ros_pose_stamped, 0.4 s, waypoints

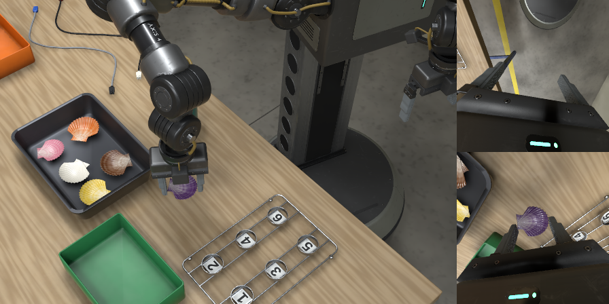R 288 -594 88, -5 2 -100, 30 95 0, 64. L 380 -72 194, 0 0 -100, 0 100 0, 110. Base. Camera 997 -795 1111, -57 25 -78, 41 91 -1
right_pose: {position: {x: 0.2876, y: -0.5945, z: 0.0879}, orientation: {x: -0.152, y: -0.988, z: -0.004, w: 0.026}}
right_gripper: {position: 0.0636}
left_pose: {position: {x: 0.3800, y: -0.0718, z: 0.1938}, orientation: {x: 0.000, y: 1.000, z: 0.001, w: 0.000}}
left_gripper: {position: 0.1100}
base: {forward: 0.0000, left: 0.0000, turn_left: 0.000}

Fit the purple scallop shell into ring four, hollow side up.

right_pose: {position: {x: 0.3933, y: -0.5329, z: 0.0707}, orientation: {x: -0.082, y: -0.997, z: -0.009, w: 0.004}}
right_gripper: {position: 0.0600}
left_pose: {position: {x: 0.3801, y: -0.0719, z: 0.1936}, orientation: {x: 0.000, y: 1.000, z: 0.000, w: 0.000}}
